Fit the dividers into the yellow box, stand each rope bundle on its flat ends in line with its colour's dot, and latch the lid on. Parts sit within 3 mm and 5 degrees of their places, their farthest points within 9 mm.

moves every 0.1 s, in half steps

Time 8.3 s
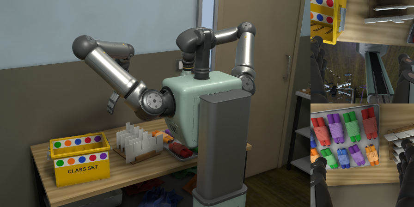C521 R544653694499600500411499454126t500425645i523574647m500574647r477574647e617563679 L458655647499600499589501546126t500576645i523426647m500426647r477426647e429564581

R502498498 L502498498
R506502501 L504500499500496500500t500496500i500504500m500504500r500504500
R513506505 L507502503500492500500t500493500i500507500m500507500r500507500
R526516515 L510508508500484500500t500490500i500510500m500510500r500510500
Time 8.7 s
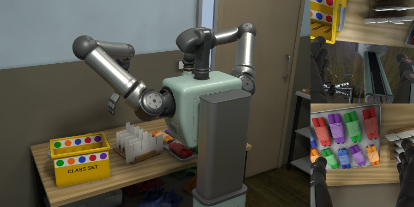C521 R546654695499600500411499453126t500425645i523574647m500574647r477574647e618564680 L459656647499600499586501550121t500571645i523432647m500432647r477432647e429564581

R540526524 L515512513500474500500t500489500i500510500m500510500r500510500
R550532530 L520516516500466500500t500491500i500511500m500511500r500511500
R555536533 L522518516500462500500t500492500i500511500m500511500r500511500
R555536533e534524505 L522518516500462500500t500494500i500511500m500511500r500511500
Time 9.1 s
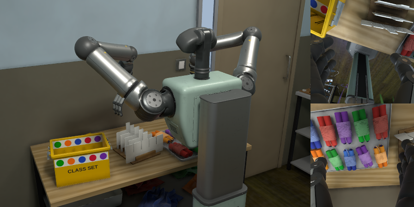C521 R556662702499600500411499454126t500425645i523574647m500574647r477574647e626569682 L463660651500600499571501571098t500560646i523445647m500445647r477445647e430566587

R555536533e533522503 L522518516500462500500t500494500i500511500m500511500r500511500
R553534533 L520518516502462500500t500493500i500511500m500511500r500511500
R555536533 L520520516502462500500t500492499i500511500m500511500r500511500
R550532530 L520520516500462500500t500491499i500511500m500511500r500511500
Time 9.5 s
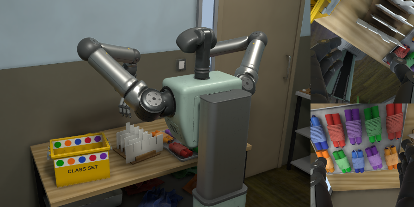C521 R568670710499600500411499454126t500425645i523574647m500574647r477574647e634575682 L467664655500600499547501588077t500553645i523458647m500458647r477458647e430569594

R543528525 L520518516500462500500t500491500i500512500m500512500r500512500e511508532
R533522519e518528506 L522518516500462500500t500490500i500512500m500512500r500512500e513508532
R518510508e510524508 L520518516500462500500t500490500i500512500m500512500r500512500e509512531
R507504503e503514505 L520520516500462500500t500490500i500512500m500512500r500512500e507516531
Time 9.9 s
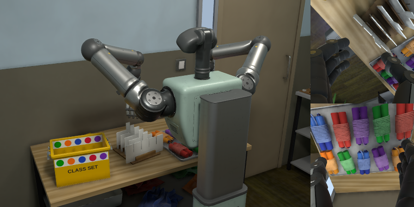C521 R574674714499600500411499454126t500425645i523574647m500574647r477574647e639581683 L472668660500600499520501598054t500543645i523471647m500471647r477471647e433571600

Re497504505 L518520514502462500500t500490500i500512500m500512500r500512500e509516531
R499498496 L520520514500462500500t500489500i500506500m500506500r500506500
L520518516500462500500t500488500i500506500m500506500r500506500
L520520516502462500500t500488500
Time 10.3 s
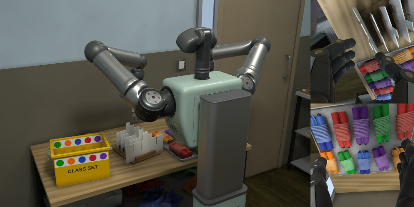C521 R574674714499600500411499454126t500425645i523574647m500574647r477574647e639582683 L476673664499600499491501600033t500531645i523480647m500480647r477480647e435574607

L520522516502462500500t500487500
L520524516500462500500t500496499i500503499m500503499r500503499
L520524514500462498500t500489496i500507498m500507498r500507498
L520528516500462498500t500497500i500500499m500500499r500500499
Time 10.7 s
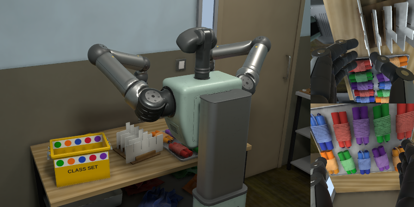C521 R574674714499600500411499454126t500425645i523574647m500574647r477574647e639582683 L481679668500600499463501593018t500521644i523485646m500485646r477485646e437579613

L518530516500462500500t500497500i500500499m500500499r500500499
L517534513500466500500t500493498i500502499m500502499r500502499
L514538509502472500500t500499501i500498501m500498501r500498501e510524524
L508532506502482500500t500497500i500500501m500500501r500500501
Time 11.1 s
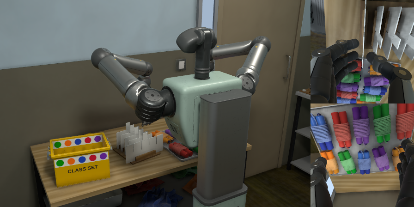C521 R574674714499600500411499454126t500425645i523574647m500574647r477574647e639582683 L484687671500600499442500582015t500517644i523485646m500485646r477485646e439584619

L502520502502492500500t500503501i500497501m500497501r500497501
L500508498500496500500t500502501
L501502496
hold
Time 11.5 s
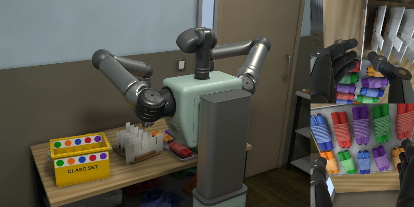C521 R574674714499600500411499454126t500425645i523574647m500574647r477574647e639582683 L484689671500600499440501580018t500519645i523483646m500483646r477483646e440586621

hold
hold
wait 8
R499496494 L497498495
hold
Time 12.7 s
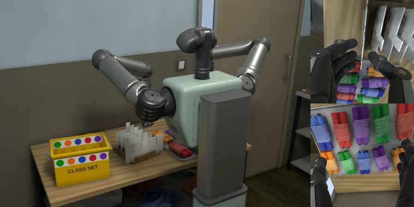C521 R574674714499600500411499454126t500425645i523574647m500574647r477574647e639582683 L484689671500600499440501580019t500519645i523483646m500483646r477483646e439586621

hold
hold
L500504498
L500512498
L498524498
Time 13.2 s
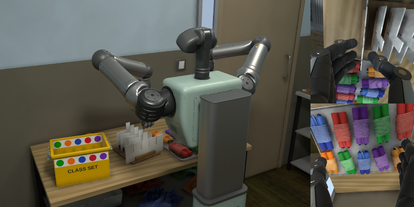C521 R574674714499600500411499454126t500425645i523574647m500574647r477574647e639582683 L484690671500600499440501580019t500519645i523483646m500483646r477483646e439587621

L496534499
L496540499
L498542498
L500536498
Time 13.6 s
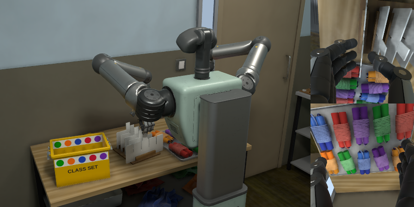C521 R574674714499600500411499454126t500425645i523574647m500574647r477574647e639582683 L484698671500600499440501580019t500519645i523483646m500483646r477483646e439592623

L500532498
L500524498
L499514496
L499506496
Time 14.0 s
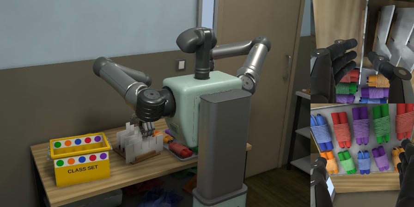C521 R574674714499600500411499454126t500425645i523574647m500574647r477574647e639582683 L484704672500600499440501580019t500519645i523483646m500483646r477483646e439596625

hold
hold
hold
Lt500489499m500514495
hold
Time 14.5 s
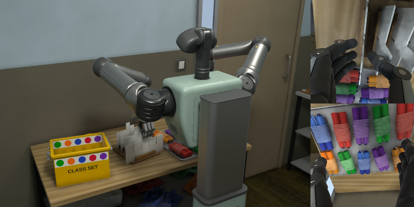C521 R574674714499600500411499454126t500425645i523574647m500574647r477574647e639582683 L484704671500600499440501580015t500518645i523483646m500485646r477483646e439596625

Lt500490499m500513495
Lm500509497
Lt500494499m500511496
L500498498t500491498m500512496
Lt500488496m500513494
Lt500486494m500514492
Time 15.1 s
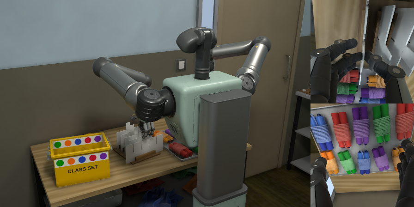C521 R574674714499600500411499454126t500425645i523574647m500574647r477574647e639582683 L484704672500600499440501580000t500510646i523483646m500495643r477483646e439596625

Lt500484493
Lt500483491
hold
hold
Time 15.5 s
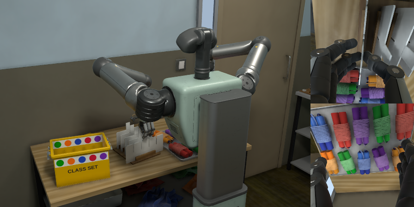C521 R574674714499600500411499454126t500425645i523574647m500574647r477574647e639582683 L484704672500600499440501580000t500508645i523483646m500493643r477483646e439596625

L499490496
L499476496
L500452498e502468489
L500428498e504454483
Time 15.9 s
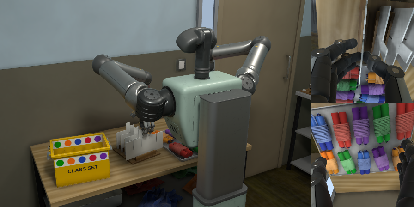C521 R574674714499600500411499454126t500425645i523574647m500574647r477574647e639582683 L484697672500600500440500580000t500508645i523483646m500493643r477483646e439593624

L499406496e502446475
L499392496e504442470
L499390496e508442472
L499390496e512444471
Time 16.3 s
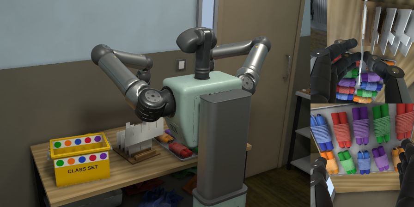C521 R574674714499600500411499454126t500425645i523574647m500574647r477574647e639582683 L484674671500600500440500580000t500508645i523483646m500493643r477483646e440580617

L500390498e524434468
L502398498e531430466
L502422498e525450476
L499452496e514474489
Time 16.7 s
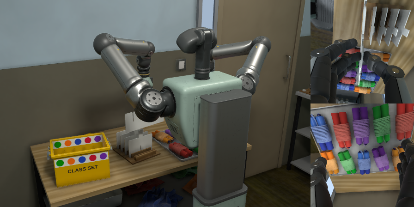C521 R574674713499600500411499454126t500425645i523574647m500574647r477574647e639582683 L484656671500600500440500580000t500508645i523483646m500493643r477483646e444567610

L497478497
hold
hold
hold
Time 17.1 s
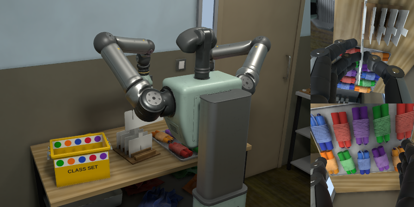C521 R574674714499600500411499454126t500425645i523574647m500574647r477574647e639582683 L484654672500600499440501580000t500508645i523483646m500493643r477483646e445565609

hold
hold
Re495496505 Le499498504
Re494492508 Le497494507
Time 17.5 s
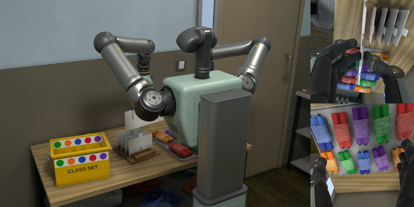C521 R574674714499600500411499454126t500425645i523574647m500574647r477574647e639581683 L484654672500600499440500580000t500508645i523483646m500493643r477483646e445565609

Re494488508 Le496492509
R499500496e494486508 L500502498e496490511
Re492484510 Le494488512
Re492480512 Le494486512
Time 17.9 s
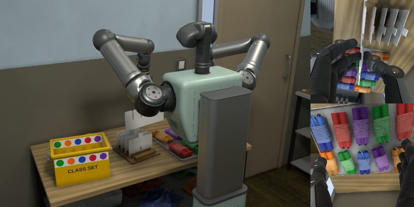C521 R574674713499600500411499454126t500425645i523574647m500574647r477574647e639578684 L484654672500600499440501580000t500508645i523483646m500493643r477483646e444562611

Re492478512 Le493484514
Re491476512 Le493482514
Re491478512 Le495482513
Re491480512 Le495482513
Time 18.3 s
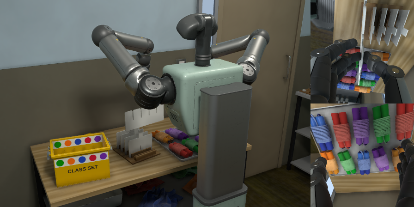C521 R574674714499600500411499454126t500425645i523574647m500574647r477574647e638573686 L484654672500600499440501580000t500508645i523483646m500493643r477483646e443558614

Re491478512 Le495484515
Re489478513 Le495484515
Re489478513 Le497482515
Re489476513 Le497482515
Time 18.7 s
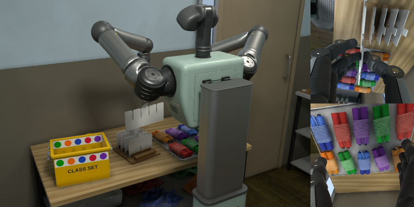C521 R574674714499600500411499454126t500425645i523574647m500574647r477574647e636568689 L484654672500600499440501580000t500508645i523483646m500493643r477483646e442554617

Re487476513 Le497482515
Re487478513 L497498497502500500500e497484515
Re487476513 Le497482515
R501498496e488480511 L499498496e501486514
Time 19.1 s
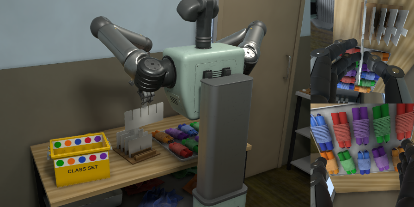C521 R574674714499600500411499454126t500425645i523574647m500574647r477574647e634563691 L484654672500600500440500580000t500508645i523483646m500493643r477483646e441550619

Re490486509 Le503490512
Re491490506 Le502494510
R500494498
Re493494506 L499496496e501498506
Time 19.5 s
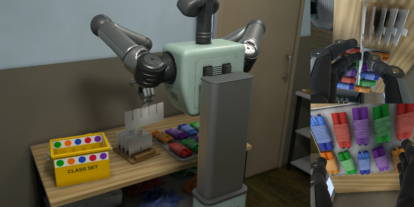C521 R574674714499600500411499454126t500425645i523574647m500574647r477574647e633560692 L484654672500600500440500580000t500508645i523483646m500493643r477483646e441548621

L499496496
hold
hold
hold
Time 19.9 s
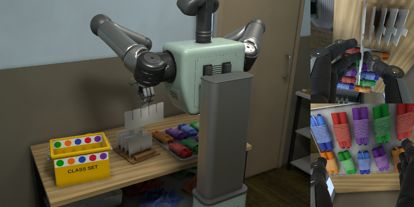C521 R574674714499600500411499454126t500425645i523574647m500574647r477574647e633560692 L484654672500600500440500580000t500508645i523483646m500493643r477483646e441547621

hold
R499498496 B504501509
B512502524
B519503538
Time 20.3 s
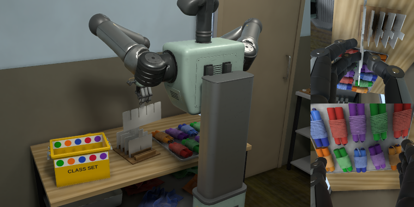C521 R567674716498600500413499450126t500425645i523574647m500574647r477574647e628560697 L478653670500600500436500577000t500508645i523483646m500493643r477483646e438547619

B521504540
B516503531
hold
hold
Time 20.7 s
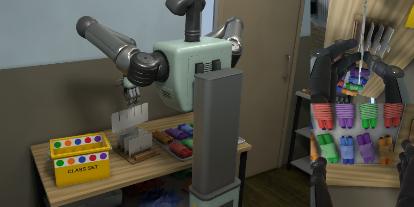C521 R549674723500600500417500444126t500425645i523574647m500574647r477574647e612560708 L465655670501600500431501572000t500508645i523483646m500493643r477483646e430547614

hold
L513492493500500502500
hold
hold
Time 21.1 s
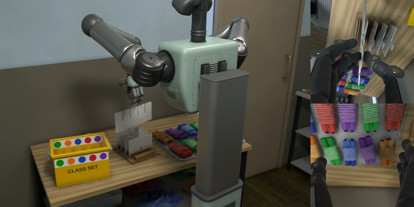C521 R553674721499600500417499444126t500425645i523574647m500574647r477574647e614560707 L469654669500600500431500572000t500508645i523483646m500493643r477483646e431547614

hold
hold
hold
hold
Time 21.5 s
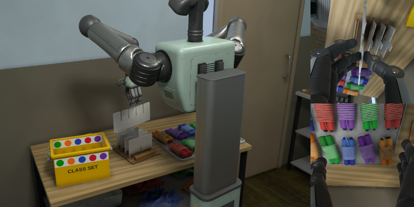C521 R552674722499600500417499444126t500425645i523574647m500574647r477574647e613560707 L467654669500600500431500572000t500508645i523483646m500493643r477483646e430547614

R503496495 L489496486
L465498479
L433500466500502500500
L411498450500504500500
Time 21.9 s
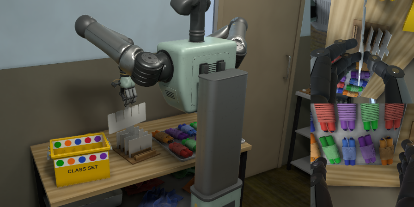C521 R552674722499600500417499444126t500425645i523574647m500574647r477574647e613560707 L458654664500600500432500573000t500508645i523483646m500493643r477483646e426547608

L403496442e455496426
L400496441500504500500e451510421
R503498495 L404496440500504502500e451524419
L405496442500502502500e462518422
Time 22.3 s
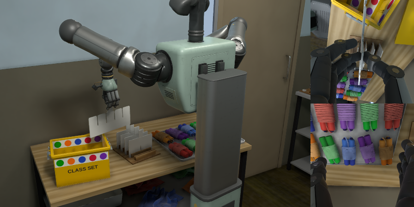C521 R552674721499600500417499444126t500425645i523574647m500574647r477574647e613560707 L436654652500600500434500575000t500508645i523483646m500493643r477483646e415550591

L401494442500502502500e470514423
L401496444500504502500e471526427
L403498444e476528432
L408498445500502500500
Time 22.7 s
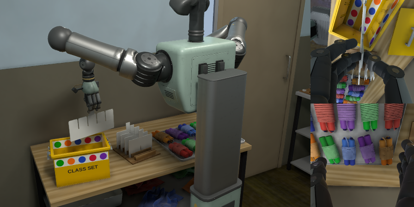C521 R552674722499600500417499444126t500425645i523574647m500574647r477574647e613560707 L417653641500600500435500576000t500508645i523483646m500493643r477483646e408554573

L414502448500504500500
L429506457
L452510470
L474508483
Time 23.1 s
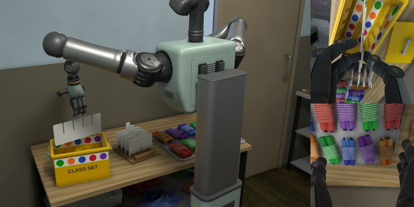C521 R552674721499600500417499444126t500425645i523574647m500574647r477574647e613560707 L401655632501600500437500577000t500508645i523483646m500493643r477483646e407558563

L492504494
hold
L504498499500500502500
hold
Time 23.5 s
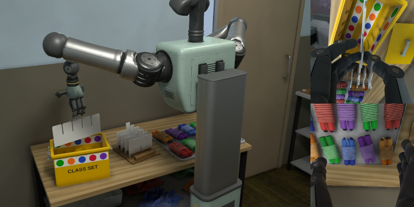C521 R552674721499600500417499444126t500425645i523574647m500574647r477574647e613560707 L400656632500600500437500577000t500508645i523483646m500493643r477483646e406558562

hold
hold
hold
L502498500
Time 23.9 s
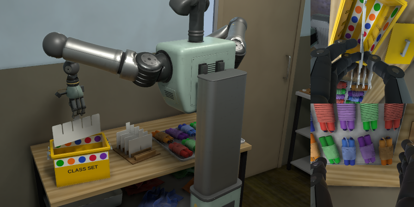C521 R552674721499600500417499444126t500425645i523574647m500574647r477574647e613560707 L400656631500600501437500577000t500508645i523483646m500493643r477483646e406558562

hold
hold
hold
L503504497
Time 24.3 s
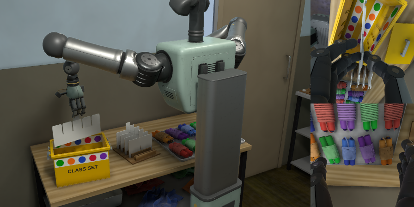C521 R552674721499600500417499444126t500425645i523574647m500574647r477574647e613560707 L400656632500600500437500577000t500508645i523483646m500493643r477483646e406558562

L503514497500502500500
L503526495500504500500
L503536495500506500500e493526506
L503538497500514500500e493526506
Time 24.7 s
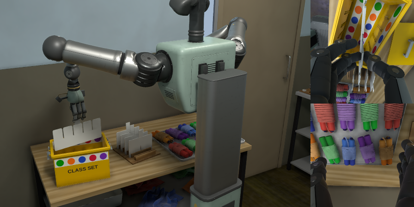C521 R552674721499600500417499444126t500425645i523574647m500574647r477574647e613560707 L401661631500600500439500579000t500508645i523483646m500493643r477483646e406562563

L502536498502524500500e496520511
L502530498502530500500e496522509
L502530498500532500500e494528510
L503530497500530500500e496522511
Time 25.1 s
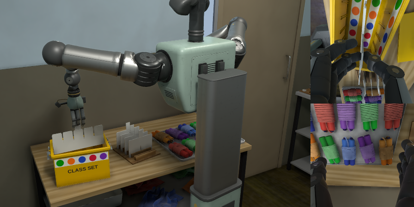C521 R552674721499600500417499444126t500425645i523574647m500574647r477574647e613560707 L401670631501600500459500591000t500508644i523483646m500493643r477483646e404567564

L502528498500524500500e496524509
L502524498500516500500e497520505
L502518498e498514502
L501510496e499512504
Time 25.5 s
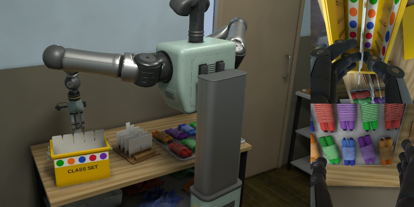C521 R552674721499600500417499444126t500425645i523574647m500574647r477574647e613560707 L401674631501600501469500595000t500508644i523483646m500493643r477483646e404571564

L501502496500500500500
hold
hold
L503502497
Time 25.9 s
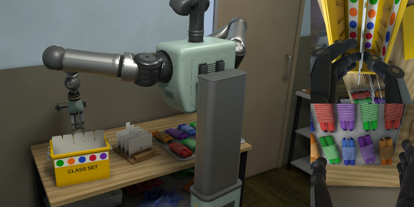C521 R552674721499600500417499444126t500425645i523574647m500574647r477574647e613560707 L401674631501600501469500595000t500508644i523483646m500493643r477483646e404571564

L502506498
L501514496
L501522496
L501532496500498500500
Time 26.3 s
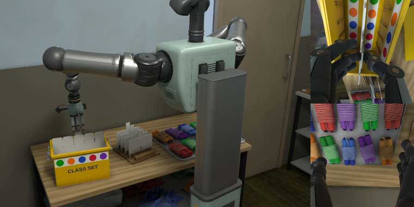C521 R552674721499600500417499444126t500425645i523574647m500574647r477574647e613560707 L401678631501600501469500595000t500508644i523483646m500493643r477483646e404572565

L502542498
L502554498
L502564498
L499574496e499542521
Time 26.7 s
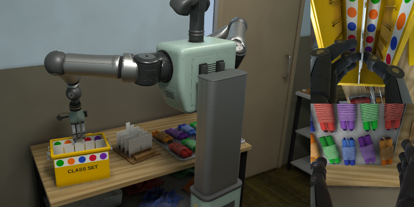C521 R552674721499600500417499444126t500425645i523574647m500574647r477574647e613560707 L401689631501600501469500595000t500507644i523483646m500493643r477483646e403577568

L499578494e502550520
L499570494
L499558494t500501500
L499546496
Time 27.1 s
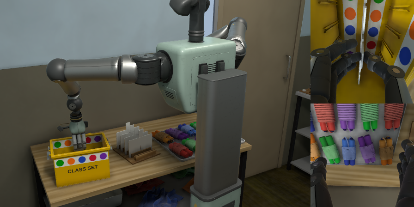C521 R552674721499600500417499444126t500425645i523574647m500574647r477574647e613560707 L401703631501600501469500595000t500510645i523483646m500494642r477483646e404586571

L499536496t500501499
L499524496t500497498m500512494
L500514498t500493497m500510495
L500508500t500488496
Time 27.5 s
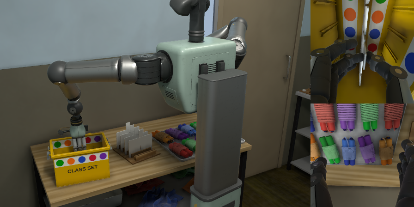C521 R552674721499600500417499444126t500425645i523574647m500574647r477574647e613560707 L401707631501600501469500595000t500512645i523483646m500497641r477483646e404588572

hold
L502506498
Lt500494499
Lt500492498
Lt500489497
Lt500486495m500510496
Lt500484494
Lt500483492m500510496
hold
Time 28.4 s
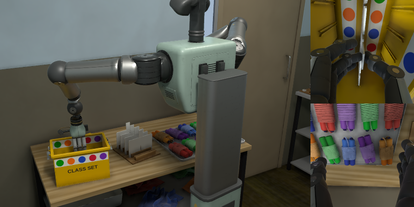C521 R552674721499600500417499444126t500425645i523574647m500574647r477574647e613560707 L401706631501600501469499595000t500508645i523483646m500494642r477483646e404588572

hold
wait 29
Lt500500499m500508498
Lt500500499m500502500
L502498498t500501500m500499500
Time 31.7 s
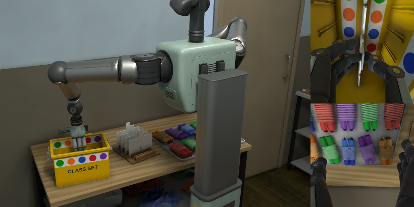C521 R552674721499600500417499444126t500425645i523574647m500574647r477574647e613560707 L401707631501600501469499595000t500510645i523483646m500493642r477483646e404588572

L502484498i500499500r500499500
L502454498i500498500m500499500r500498500
L504424499t500500499i500497500m500499500r500497500
L518410506500498500500t500503500i500495500m500497500r500495500
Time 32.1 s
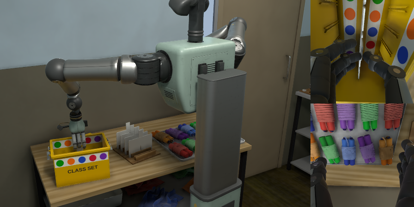C521 R552674722499600500417499444126t500425645i523574647m500574647r477574647e613560707 L401698631501600501468499595001t500510645i523481646m500491643r477481646e403584569

L535414517500496500500t500507500i500497500m500494502r500497500
L557434536498494500500t500509500i500499500m500493503r500499500e503468532
L577460548498490498500i500501500m500494503r500501500e507478556
L589482558498490498500t500504500i500502500r500502500
